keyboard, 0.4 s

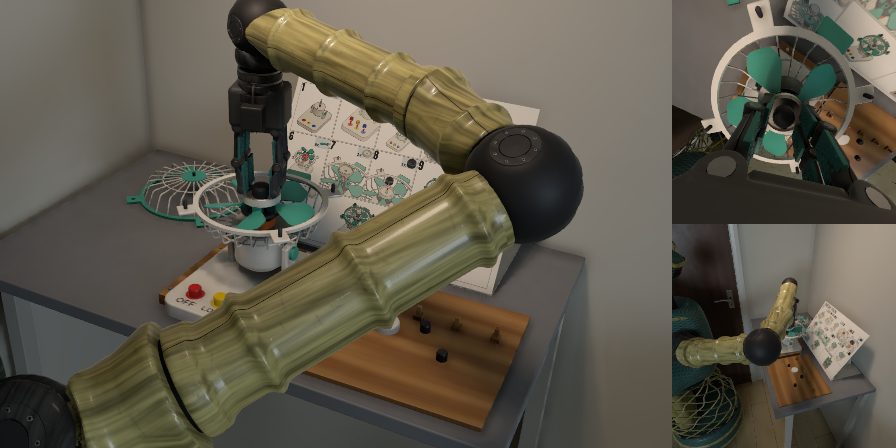R -91 541 1106, 0 100 0, 98 0 -19, 35. Camera 1543, 2 49 87, 100 -4 0

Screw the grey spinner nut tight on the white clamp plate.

> r1 q19 x19
